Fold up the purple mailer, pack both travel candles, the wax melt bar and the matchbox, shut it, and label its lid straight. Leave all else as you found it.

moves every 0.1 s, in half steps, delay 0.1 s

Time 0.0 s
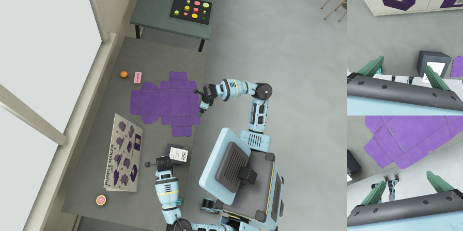C567 R577817396500600500532500595110e654765403 L513826295501600500532500595110e533783222

hold
R500496500 L500496500
R502484499e502484499 L500484500e497504502
R502468499e502468496 L503468500e495500503
R500456500501500502500e503456493 L503456500501500502500e499490506
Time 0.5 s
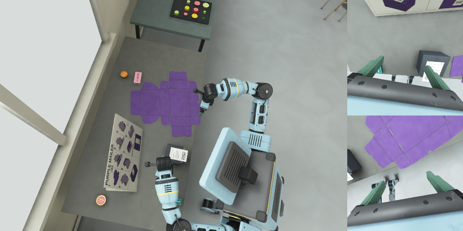C567 R577814396500600500532500595110e654764403 L513823295501600500532500595110e533783222

R500450500e503456493 L500450500e502482506
R500450500e501456494 L500450500e503474508
R500458500e501458494 L500456500e505472507
R500464500e502462496 L500464500e503474505
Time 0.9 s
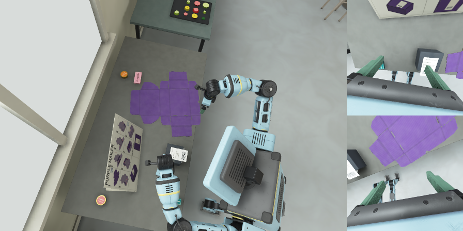C567 R577803396499600501532500595110e654754401 L513813294500600500532500595110e533779223

R500464500e500462497 L500464500e503472505
R500458500e499458496 L500460500e503468505
R500458500e501456494 L500458500e505468504
R500462500e500460497 L500462500e503470505
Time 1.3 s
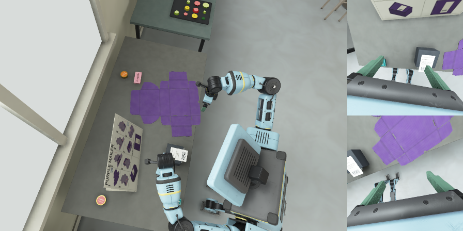C567 R577794396499600501531500595110e654745400 L513804294500600500532500595110e534772224

R500462500e500460497 L498462501e505468504
R498460501e499458496 L498460501e506468505
R498468501e499462498 L500468500e503474505
R498480501e498466501 L500482500e502482503
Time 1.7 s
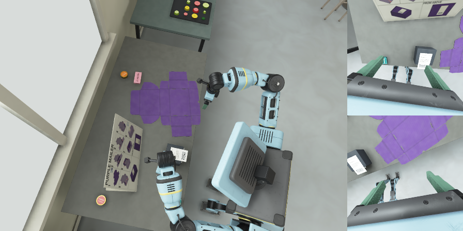C567 R577786396499600501532500595110e654736400 L513795295500600500532500595110e535765225

R498496501499500498500 L500496500499500498500
R500504500 L498504501
hold
hold
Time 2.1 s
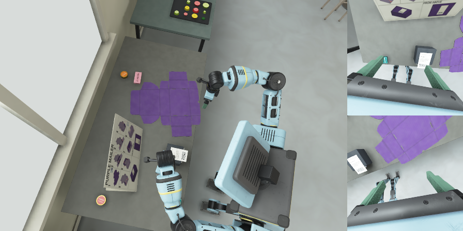C567 R577785396500600500531500595110e654732400 L513795295501600499532500595110e535764226

L502496499
hold
B500499500
B500497501
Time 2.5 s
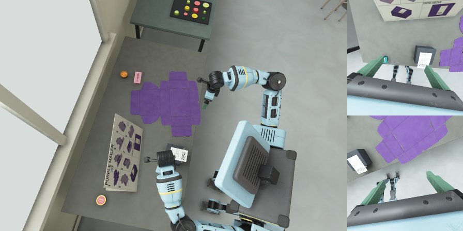C567 R577785396500600500531500595110e654732400 L513794295501600499532500595110e535763226

B500495502
B500493502
B500491502
B500489503
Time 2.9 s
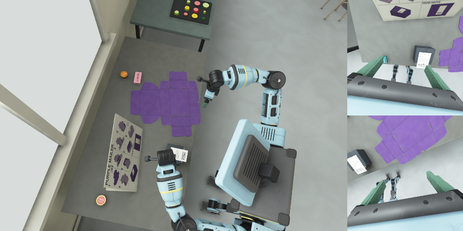C567 R577785398500600500531500595110e654732402 L514794296501600500532500595110e536763227

B500487504
B500485505
B500483505
B500481505
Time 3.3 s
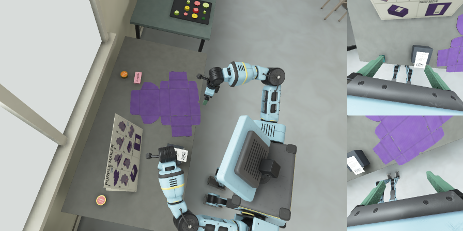C567 R577785402500600500530500595110e654732407 L515794300501600500530500595110e538763231

B500480506
B500478507
B500476507
B500475507
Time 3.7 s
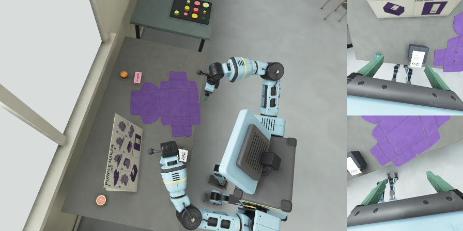C567 R577785410500600500528500596110e654732415 L518794306501600500529500596110e542763237

B500473508
B500472509
B501470509
B501469509
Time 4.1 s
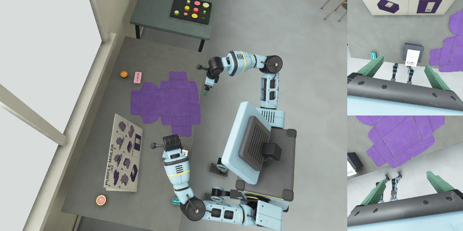C567 R578785419500600500526500597110e655732426 L520794314501600500526500597110e546763246

B500468509
B500467510
B500465510
B500464510
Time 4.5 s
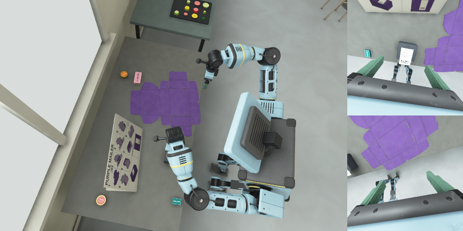C567 R578784431500600500523500597110e654732440 L524794324501600500523500597110e551763256

B500464511
B501463511
B501462511
B500461511
